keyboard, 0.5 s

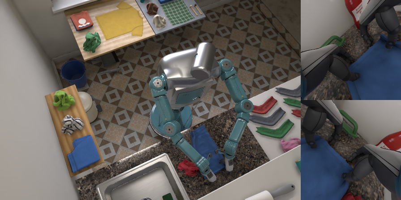R 443 1610 147, 6 99 12, 61 6 -79, 49, tips 15 15 124, 21 79 125, 4 79 125. L 545 1609 202, -13 99 1, -33 -5 94, 48, tips 15 -15 124, 21 -79 125, 4 -79 125. Base. Camera 2539, 3 92 40, 100 -3 0

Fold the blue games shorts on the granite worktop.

R> d1 f3 w1 middle 0 1 0 L> f5 thumb 1 1 0
